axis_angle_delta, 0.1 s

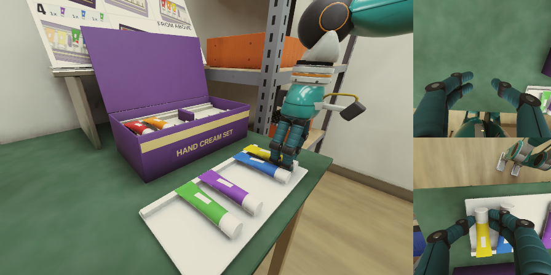R 386 -313 28, -1 6 -100, -31 95 6, 22, tips 0 -21 145, 12 19 147, -12 19 147. L 419 183 145, -1 0 -100, 32 -95 0, 31, tips 0 25 145, 12 -24 146, -12 -24 146. Base. Head -25 25. Camera 191 -39 214, 82 -38 -42, -42 -91 0

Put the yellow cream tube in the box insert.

right position: 0.0 0.0 0.0; gripper: 0.5; thumb: 0.0 -0.1 0.0; index: 0.0 -0.1 0.0; middle: 0.0 -0.5 0.0
left position: 0.0 0.0 0.0; gripper: 3.2; thumb: 0.0 0.0 0.0; index: 0.0 0.0 0.0; middle: 0.0 0.0 0.0
base: 0.0 0.0 0.0
head: 0.1 0.0
